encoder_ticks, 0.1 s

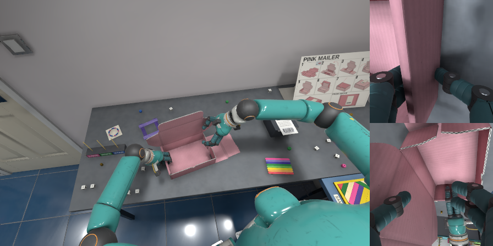R joints 77 37 -57 101 68 -69 -90, 499 55 166, 28 48 -83, -95 28 -15, 53, tips 0 -36 145, 12 34 146, -12 34 146. L joints 58 65 -58 86 98 -62 -66, 508 257 28, 8 -41 -91, 5 91 -40, 4, tips 0 12 144, 12 -10 146, -12 -10 146. Torso joints 478. Base. Camera 146 251 848, 54 -16 -83, -36 -93 -5
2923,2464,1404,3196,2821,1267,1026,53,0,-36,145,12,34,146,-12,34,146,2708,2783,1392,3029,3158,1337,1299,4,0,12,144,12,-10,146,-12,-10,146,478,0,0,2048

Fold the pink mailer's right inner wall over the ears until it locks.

2933,2443,1401,3130,2829,1284,983,60,0,-39,146,12,39,147,-12,38,147,2708,2783,1392,3028,3160,1338,1298,0,0,-10,132,12,8,137,-12,9,137,478,0,0,2048
